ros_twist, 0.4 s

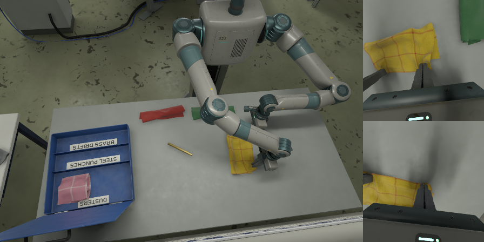R 662 91 895, 0 -14 -99, 100 0 0, 2. L 485 101 899, 18 -13 -97, -97 11 -20, 2. Base. Camera 939 -376 2045, -45 8 -89, 12 99 4

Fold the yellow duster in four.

right_twist: {linear: {x: -0.001, y: -0.002, z: 0.010}, angular: {x: 0.00, y: -0.01, z: 0.00}}
right_gripper: {position: 0.000}
left_twist: {linear: {x: 0.001, y: -0.004, z: 0.008}, angular: {x: 0.01, y: -0.02, z: 0.04}}
left_gripper: {position: 0.000}
cmd_vel: {linear: {x: 0.000, y: 0.000}, angular: {z: 0.000}}
